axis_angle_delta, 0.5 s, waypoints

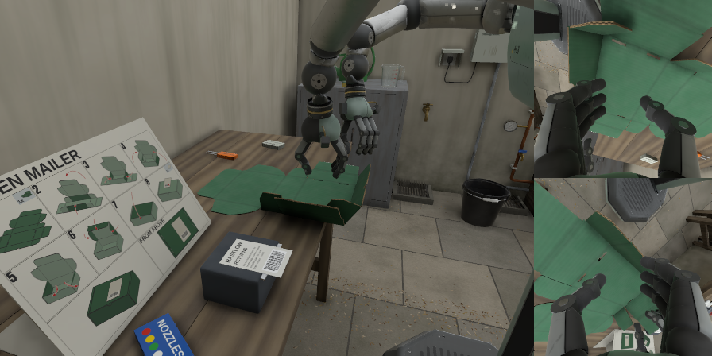R 451 -112 121, -14 31 -94, -76 58 30, 50, tips 0 -34 145, 23 33 147, 0 34 147, -23 33 147. L 517 61 121, -6 -15 -99, 97 24 -9, 49, tips 0 34 145, 23 -33 147, 0 -32 146, -23 -33 146. Base. Camera 384 833 460, 31 -85 -43, -94 -34 -1

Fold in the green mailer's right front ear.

right position: -3.2 -2.1 -0.1; rotation: 0.36 0.34 -0.87 24.9; thumb: 0.0 0.0 -0.1; index: 0.0 0.0 0.0; middle: 0.0 0.0 0.0; ring: 0.0 0.0 0.0
left position: -1.0 -1.3 -6.1; rotation: 0.47 -0.24 -0.85 17.4; gripper: 4.9; thumb: 0.0 0.0 0.0; index: 0.0 0.0 0.0; middle: 0.0 0.0 0.0; ring: 0.0 0.0 0.0
base: 0.0 0.0 0.0
